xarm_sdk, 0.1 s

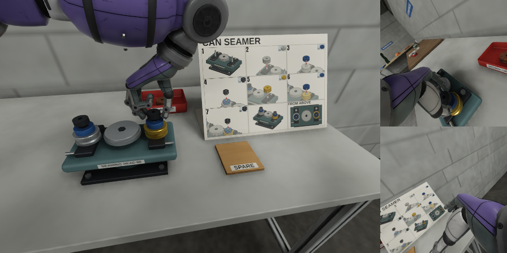R 495 -300 228, 33 76 -56, 91 -42 -4, 96, tips 15 -12 123, 21 106 124, 4 106 125, -13 107 122. L 506 202 137, 0 0 -100, 15 -99 1, 35, tips 15 -22 124, 24 -71 125, 7 -72 126, -10 -40 66. Base. Camera 204 25 343, 78 23 -59, 28 -96 0
right.set_servo_cartesian([495.3, -299.6, 227.8, -175.6, -56.1, 61.6])
right.set_gripper_position(850)
right.move_thumb(14.9, -12.0, 123.1)
right.move_index(21.1, 105.6, 124.2)
right.move_middle(3.9, 106.3, 125.3)
right.move_ring(-12.5, 106.7, 121.6)
left.set_servo_cartesian([505.9, 202.0, 136.9, 179.7, -0.1, 8.6])
left.set_gripper_position(312)
left.move_thumb(14.8, -21.5, 124.4)
left.move_index(24.2, -71.4, 125.3)
left.move_middle(6.7, -72.3, 125.6)
left.move_ring(-9.8, -40.0, 65.5)
base.move(0.0, 0.0, 0.0)

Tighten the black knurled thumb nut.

right.set_servo_cartesian([495.4, -299.5, 227.7, -175.6, -56.1, 61.7])
left.set_servo_cartesian([505.9, 202.4, 136.8, 180.0, 0.0, 34.9])
left.set_gripper_position(314)
left.move_thumb(14.6, -21.7, 124.4)
left.move_index(24.2, -71.2, 125.3)
left.move_middle(6.7, -72.5, 125.6)
left.move_ring(-9.8, -40.0, 65.6)
